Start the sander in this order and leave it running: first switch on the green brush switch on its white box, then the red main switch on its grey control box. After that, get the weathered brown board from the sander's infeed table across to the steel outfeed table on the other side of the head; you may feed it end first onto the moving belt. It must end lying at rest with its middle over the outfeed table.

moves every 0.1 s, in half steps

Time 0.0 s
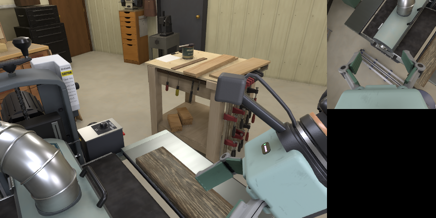C528 R509558294428568511527514595096e570529299

R500500500500500500460
R506496507496504500460
R516488519488512504460
R531476540474524507460
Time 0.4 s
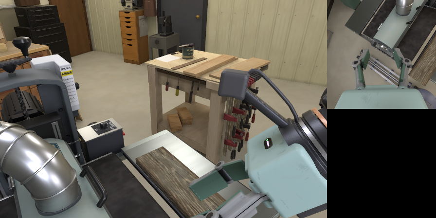C528 R510557296428568511531518593049e571529300

R546464563460536508460
R549466588446546511460
R540476611439552512465
R526490624435556513500
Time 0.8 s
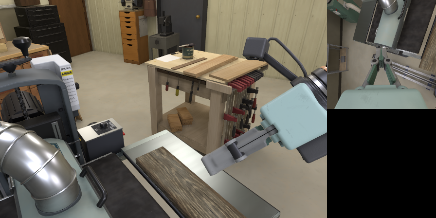C528 R518552312426567509551547572000e579526313

R512500632433558512500
R502506634431560511500
R495510636431560511500
R489514636430558513500
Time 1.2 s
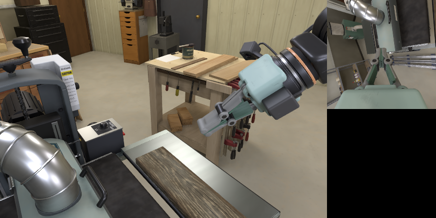C528 R519552332425565508564570532000e582527334

R485516634430558513500
R482516631430558513500
R480516630431556511500
R481518628429556510500
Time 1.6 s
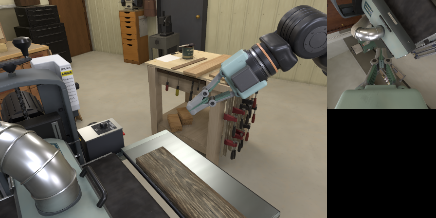C528 R515556358423563507559576472000e581531353

R480518630429556510500
R479518627429556510500
R479516627429556510500
R479518627427556510500
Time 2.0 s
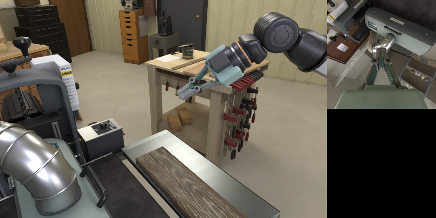C528 R512559380421561506538556427000e579535373

R480518626427554510500
R480516626427554510500
R480516626427554510500
R480518626425554509500
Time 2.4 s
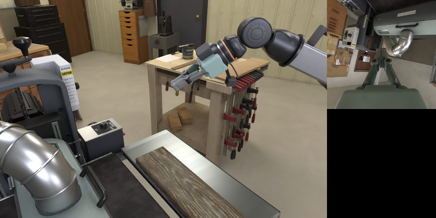C528 R508562401420559505507519402000e577538392

R480518626425552509500
R480518626425552509500
R479518627425552509500
R479516627425552509500
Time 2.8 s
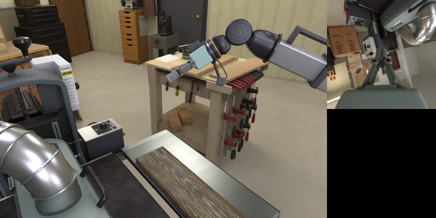C528 R504565423418557504477474406000e573541411

R480516626423550508500
R480518626423550508500
R479518627423550508500
R479518629424550506500
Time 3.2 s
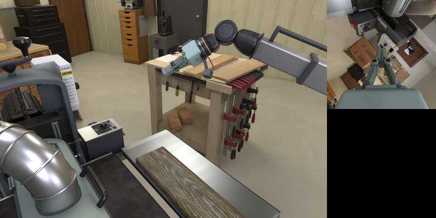C528 R501568445416555503455435438000e570544430

R479518629424548506500
R479518629424548506500
R478518631422548507500
R477518633422548507500
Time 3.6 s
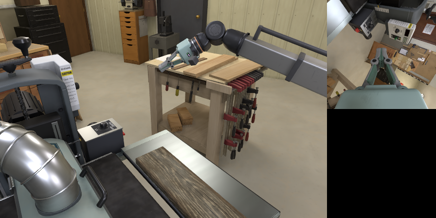C528 R497571465415553502447417481000e566548451

R479518634422546507500
R479520634422546506500
R479518634422544506500
R475518632422544506500
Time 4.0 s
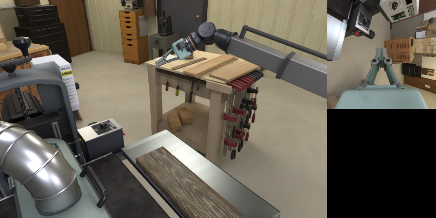C528 R493574491414551501454421541000e562551472

R475520632422544506500
R464524628425542504500
R454528621425542504500
R436534612425540504500
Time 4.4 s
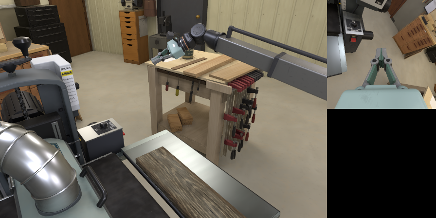C528 R487578513413548500472448581000e556555494

R421538600425540504500
R413540584429536504500
R409542567436532504500
R419534547449526503500
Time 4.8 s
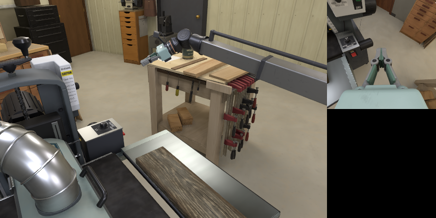C528 R472585527411546499492486599000e542562510

R435528532462520502500
R462516519478514502500
R484506509
R495502502496502500500
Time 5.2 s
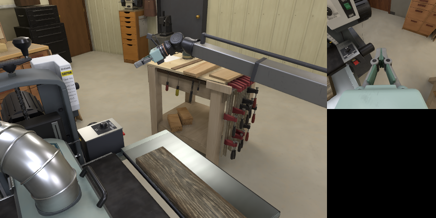C528 R465588530411545500499500600000e534566514

hold
hold
hold
B500504500
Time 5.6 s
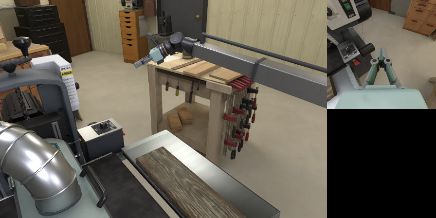C528 R465588530411545499499500600000e534566514

B500514500
B500528500
B500542500
B500554500
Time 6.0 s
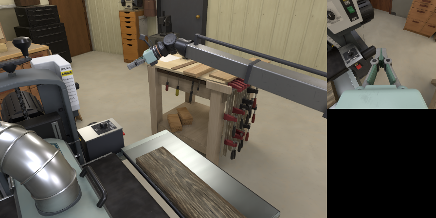C528 R457588525411545499499500600000e526566509

B500562499
B501566499
B501566499
B500562500
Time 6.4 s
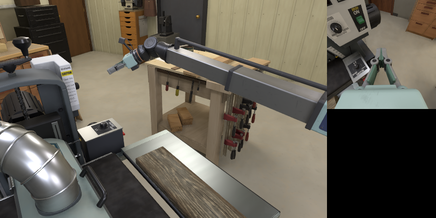C528 R434588508411545499499500600000e506566494

B499555500
B500545500
B501533500
B500519500
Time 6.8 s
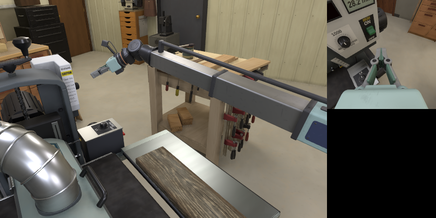C528 R420588498411545499499500600000e490565482

hold
hold
hold
hold
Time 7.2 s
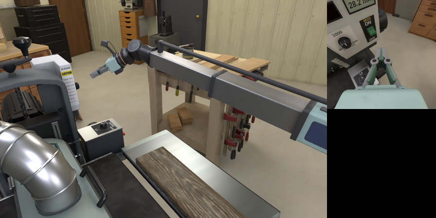C528 R420588497411545499499500600000e489566481

hold
hold
R475514499
R448526494
R426538492
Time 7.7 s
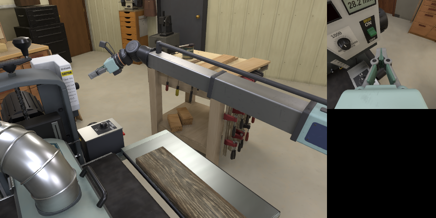C528 R416590497411545499499500600000e486567481

R423540489
R438534484
R452530481
R464524477
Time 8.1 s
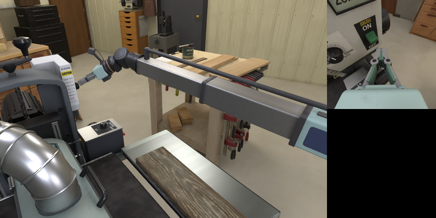C528 R405596494411545499499500600000e475573479

R472518478
R481506484
R488496491
R493484495
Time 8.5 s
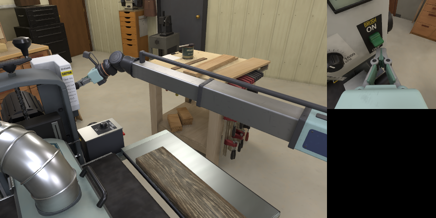C528 R401598491411545499499500600000e471574476

R498478499
R498476499
R500474500
R500472500
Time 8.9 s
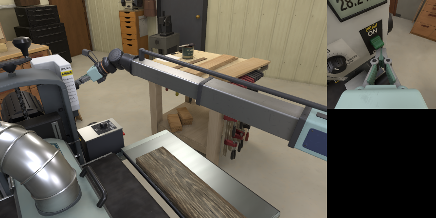C528 R401595491411546499499500600000e471571476

R496480499
R496492499
hold
hold
R508490507
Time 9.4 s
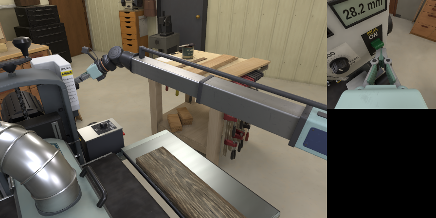C528 R401593491411546499499500600000e471570476

R522486515
R540486524500498500500
R560488528500494500500
R580508526501486498500
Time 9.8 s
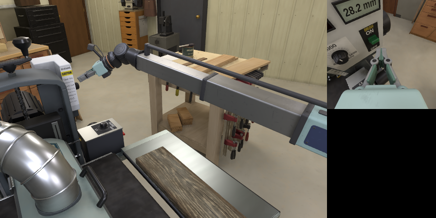C528 R408591495411546498497500600000e476568480

R593526520501480496500
R608534520500474496500
R616540518500472496500
R614552516500470494500
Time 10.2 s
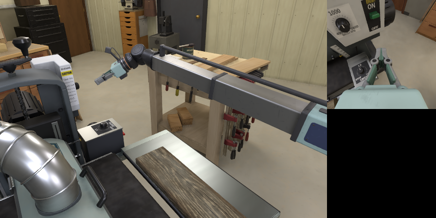C528 R426597498414548485483500598000e491572488

R610564510500470494500
R598580503502474494500
R586592496502478494500
R571602490501482496500
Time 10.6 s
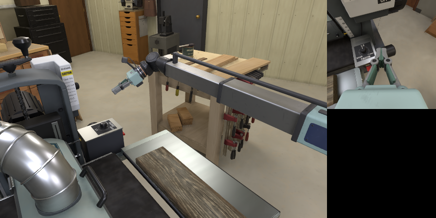C528 R443611498418551473468499595000e505581495

R562610484500482496500
R554614483500484496500
R549618481502484494500
R548616478502484494500
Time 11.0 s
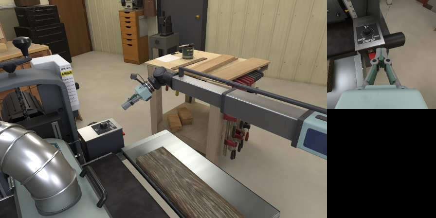C528 R452631495423553465459500591000e512598496

R549616481502484494500
R546608482502486494500
R541594484501488496500
R531574487501490496500
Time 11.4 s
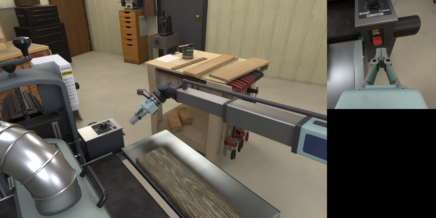C528 R459647493426555460452500588000e517613496

R523552490501492498500
R512530496
R505512498
hold
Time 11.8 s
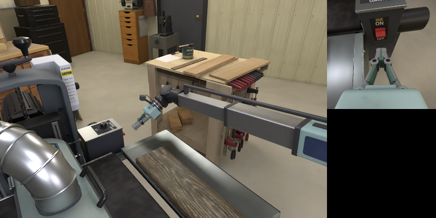C528 R462654491428556458449500586000e519619496

hold
R480520492
R462540483
R451550476
R457542474
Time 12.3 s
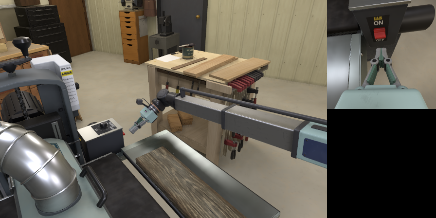C528 R457659489428556458449500586000e514624494

R467526476
R472514478
R478506485
R487496490
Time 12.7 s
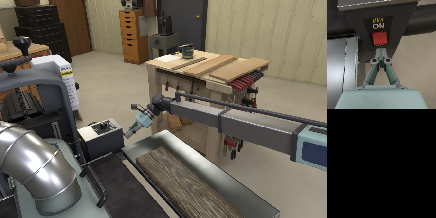C528 R452663485428556458449500586000e509627491

R495486496
R498478499
R500476500
R500476500
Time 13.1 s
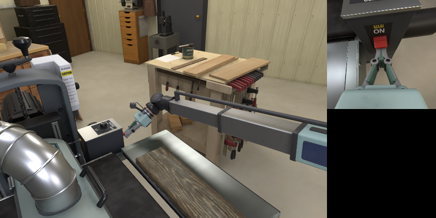C528 R451661485429556458449500586000e509625491

R500474500
R498474499
hold
hold
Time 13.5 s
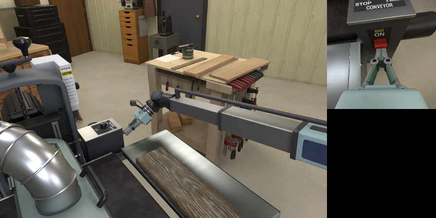C528 R452658485429556458449500586000e509622491

hold
hold
R509492506
R520488514500500500500
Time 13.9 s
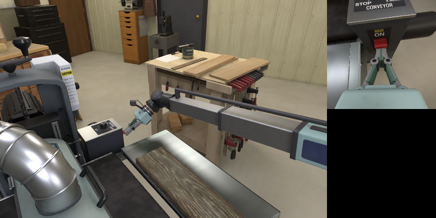C528 R451658485429556458449500586000e509622491

R535476520
R546464519501500496500
R554450504504502491500
R561434488507502488500
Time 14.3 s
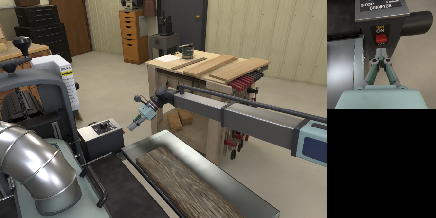C528 R457653488429557458449500586000e515617493

R568434460509504484500
R570454433509504482500
R566480410509504482500
R563498396509504482500
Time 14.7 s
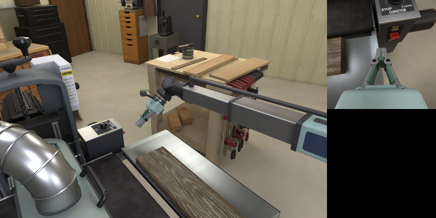C528 R470643479435567464452500588000e524604481

R560508393509504482500
R559512390509504482500
R560512393509504484500
R558512392509502484500
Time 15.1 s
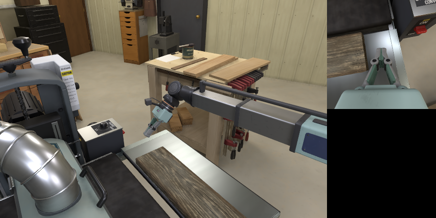C528 R481645460441575469454500589000e531601460

R555512401508502486500
R548510412508502486500
R536508431506502490500
R526504452503502493500
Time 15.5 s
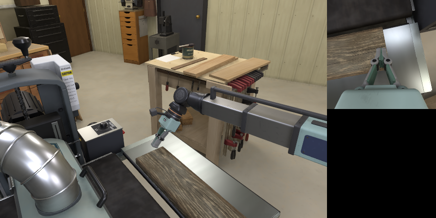C528 R489647444447581474455500589000e538600442

R513502473501500496500
R506502490
hold
hold
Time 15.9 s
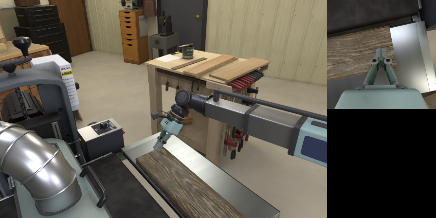C528 R491647441448582475455500589000e539600438

hold
hold
hold
R504514501
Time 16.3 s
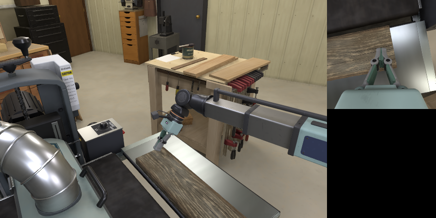C528 R491647441448582474455500589000e539600439

R507528505
R509538506
R506534507
R505528504
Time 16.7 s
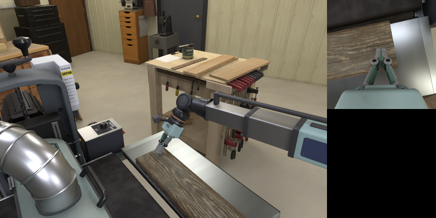C528 R492652442448582474455500589000e540604439

R507524505
R522518515501500498500
R543518528
R571518543
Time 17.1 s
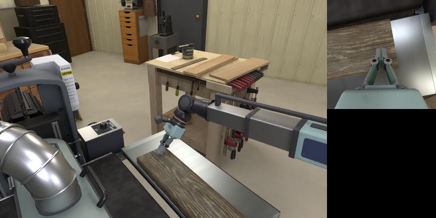C528 R495653443447581474455500590000e542605441

R589518553
R600518557
R604518557
R608518552
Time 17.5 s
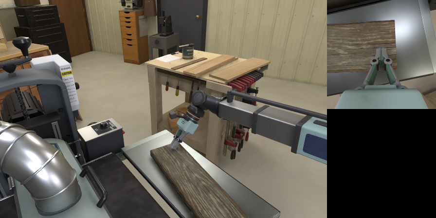C528 R510653452447581474456500590000e556606448

R611518546
R611518540
R611518536
R611518529
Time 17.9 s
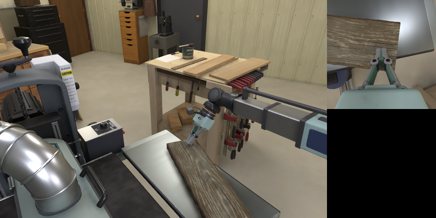C528 R528653459447581474456500590000e572605454

R610518527
R605518523
R602518519
R595518510
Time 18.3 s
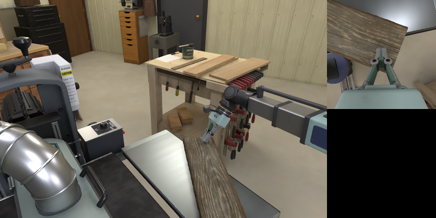C528 R545654464447581475456499590000e587606456

R590514497
R584510484
R581508474
R576508466
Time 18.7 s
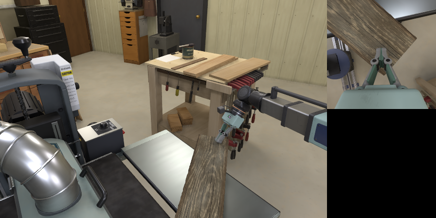C528 R560654462448582475456500590000e600606454

R571508462
R567508456
R566508453
R562506447
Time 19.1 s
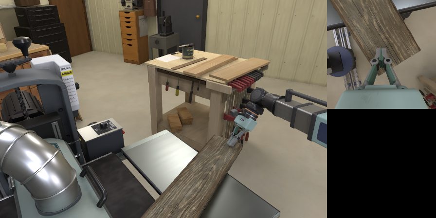C528 R572655456448582475456499590000e610606447

R561506445
R555506438
R551506436
R540506443
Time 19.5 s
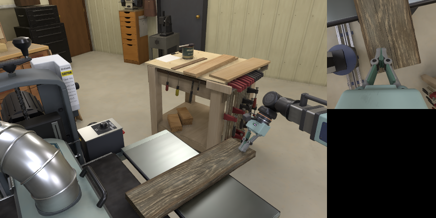C528 R581655446448582475456499590000e619606437

R530504452
R516506470
hold
hold
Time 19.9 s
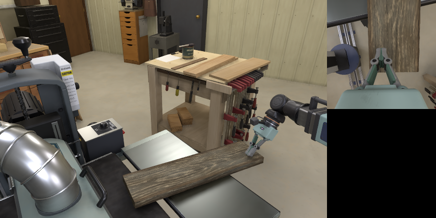C528 R585655440448582475456500590000e622605431

R499504497
hold
hold
hold
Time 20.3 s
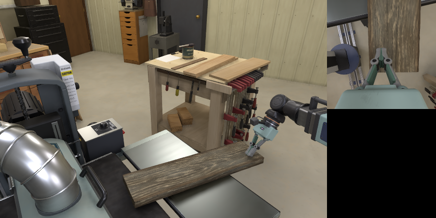C528 R585655440449582475455500590000e622605431

R499498497
R499490497
R499482497
R501474498
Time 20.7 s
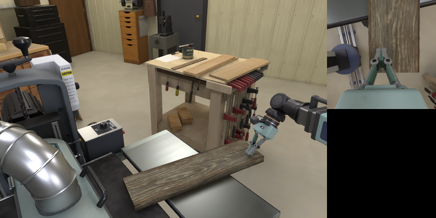C528 R585654440449582475455500590000e622604431

R500458500
R503438503500502500540
R507424514500512500540
R516420526500524500540
